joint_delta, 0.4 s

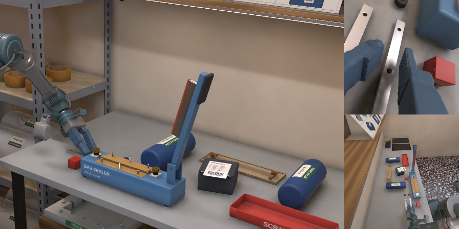R joints 4 42 96 -50 73 -56, 535 -221 31, -32 -71 -63, -95 25 20, 26. Torso joints 19. Base. Camera -1103 -1044 854, 90 27 -34, 31 -95 4

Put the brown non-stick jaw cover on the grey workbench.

R527419530491512449499
